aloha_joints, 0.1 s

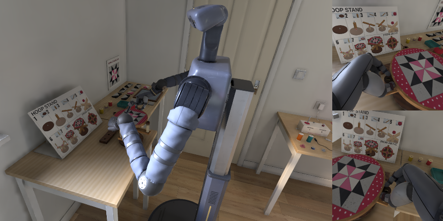R joints 1 71 -30 125 38 -35 70, 438 -237 1028, 6 50 -87, 100 -8 2, 7, tips 16 31 125, 16 61 125, 6 45 63, -10 43 56, -22 42 51. L joints 14 25 -40 117 26 -57 58, 456 -10 1027, -4 -64 -77, -100 9 -2, 7, tips 16 -32 124, 15 -63 125, 7 -45 63, -10 -43 56, -22 -41 51. Torso joints 871. Base. Camera 23 831 1650, 19 -86 -48, -96 -26 8
[0.237, 0.432, -0.691, 2.049, 0.451, -0.993, 1.006, 0.08, 0.016, -0.032, 0.124, 0.015, -0.063, 0.125, 0.007, -0.045, 0.063, -0.010, -0.043, 0.056, -0.022, -0.041, 0.051, 0.023, 1.241, -0.524, 2.184, 0.661, -0.606, 1.222, 0.07, 0.016, 0.031, 0.125, 0.016, 0.061, 0.125, 0.006, 0.045, 0.063, -0.010, 0.043, 0.056, -0.022, 0.042, 0.051, 0.871, 0.000, 0.000, 0.000]

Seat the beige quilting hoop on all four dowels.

[0.228, 0.434, -0.691, 2.044, 0.446, -0.980, 1.003, 0.00, 0.018, -0.043, 0.121, 0.017, -0.052, 0.122, 0.006, -0.045, 0.063, -0.010, -0.044, 0.055, -0.021, -0.041, 0.051, 0.018, 1.231, -0.526, 2.176, 0.649, -0.604, 1.222, 0.00, 0.019, 0.044, 0.121, 0.017, 0.050, 0.122, 0.007, 0.045, 0.064, -0.010, 0.043, 0.056, -0.021, 0.042, 0.051, 0.871, 0.000, 0.000, 0.000]
